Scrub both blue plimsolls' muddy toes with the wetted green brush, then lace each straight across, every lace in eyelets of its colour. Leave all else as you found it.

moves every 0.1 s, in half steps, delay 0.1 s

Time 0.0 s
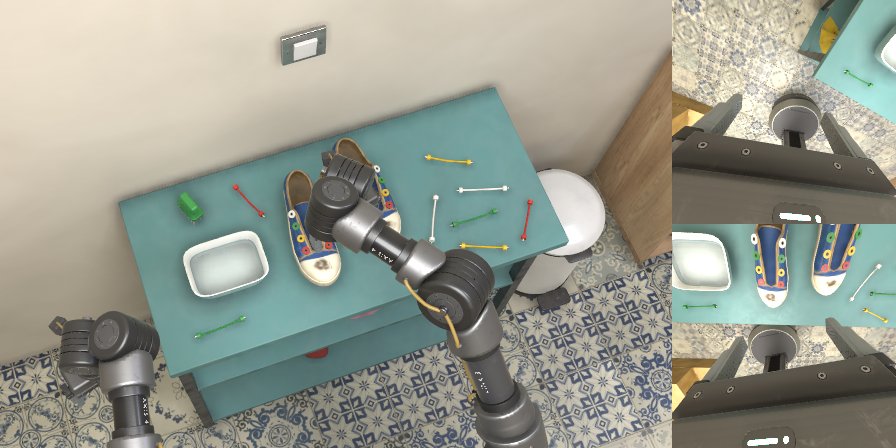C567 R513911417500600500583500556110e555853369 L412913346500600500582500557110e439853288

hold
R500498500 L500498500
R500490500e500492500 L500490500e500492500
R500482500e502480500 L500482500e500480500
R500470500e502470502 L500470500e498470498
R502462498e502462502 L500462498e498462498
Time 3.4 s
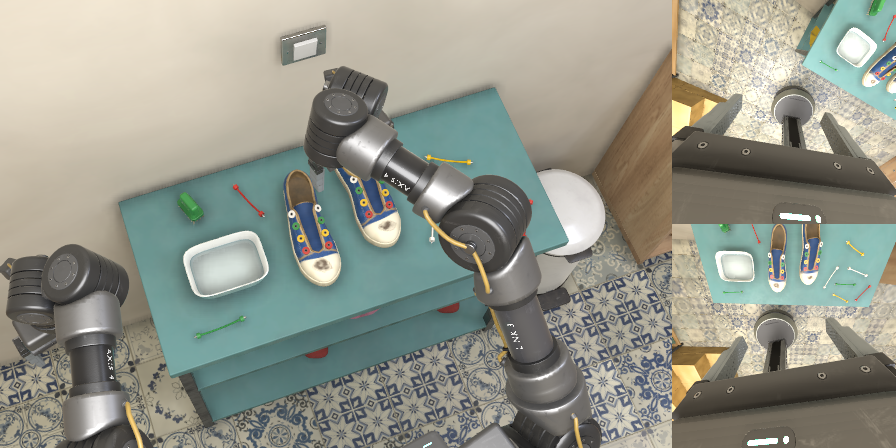C567 R513843417500600500582500557110e555785369 L412845346500600500582500557110e439785288

hold
hold
hold
hold
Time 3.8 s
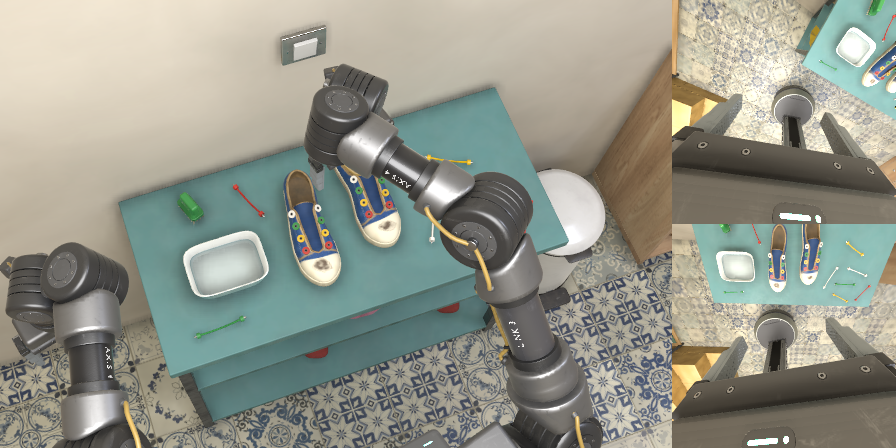C567 R513842417500600500583500556110e555784369 L412845346500600500582500557110e439784288

B499500495
L500498500 B496500485
B491500470
R508498502 L506496502 B487500456
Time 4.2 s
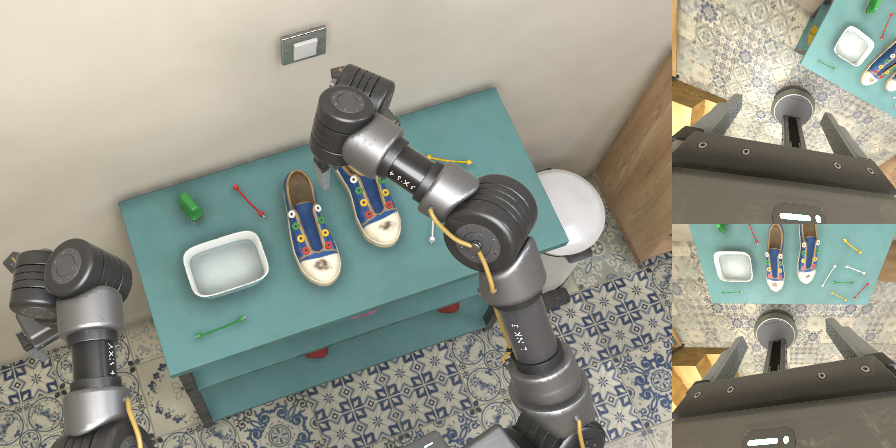C567 R517842417500600500584500554110e557784368 L414845349500600500584500554110e439784290

R512498499 B484501444
B481501434
L506498500 B479501427
R502498498 B478502425
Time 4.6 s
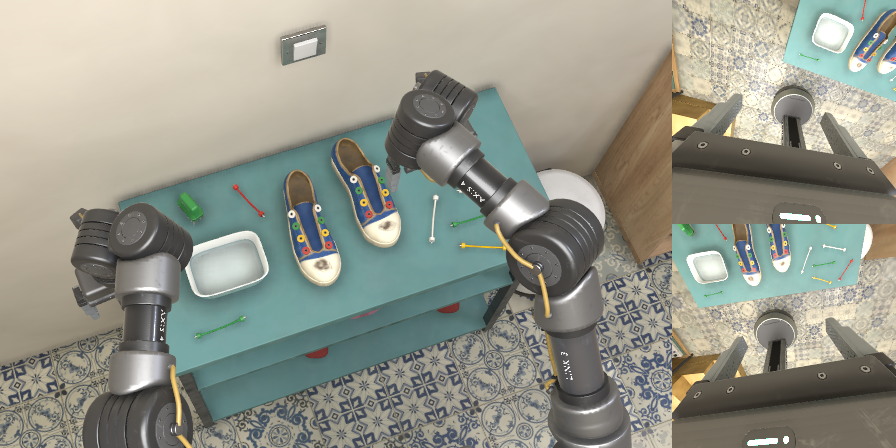C567 R549843413500600500592500539110e577784360 L435845364500600500592500539110e449784300

B477502423
B478502426
L500498498 B480501431
B482501438
